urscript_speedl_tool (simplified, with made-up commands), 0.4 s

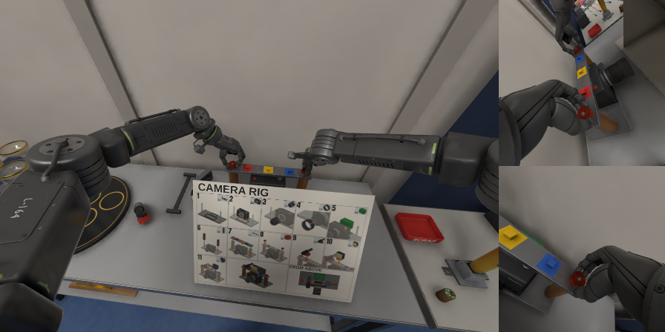R 191 478 471, 0 100 -1, 19 1 98, 20, tips 11 23 104, 20 57 105, 5 55 105, -8 34 49, -18 33 44. L -59 477 500, -1 100 1, -98 -1 -18, 20, tips 14 -24 104, 20 -56 105, 5 -58 105, -8 -35 48, -18 -34 44. Base. Camera 1427, 0 70 72, 100 0 0

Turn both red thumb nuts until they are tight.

right: speedl(in_tool([-0.001, 0.001, 0.000, -0.01, 0.00, 0.04]), a=5)
right: rq_move(176)
right: set_thumb([-0.008, -0.029, 0.006])
right: set_index([0.002, 0.020, 0.003])
right: set_middle([0.000, 0.021, 0.004])
right: set_ring([0.000, 0.000, 0.003])
right: set_little([-0.001, 0.000, 0.004])
left: speedl(in_tool([-0.001, -0.001, -0.001, 0.00, 0.00, 0.04]), a=5)
left: rq_move(176)
left: set_thumb([-0.002, 0.032, 0.009])
left: set_index([0.002, -0.018, 0.005])
left: set_middle([0.000, -0.013, 0.003])
left: set_ring([0.000, 0.003, 0.003])
left: set_little([0.000, 0.002, 0.003])
set_base([0.000, 0.000, 0.000])
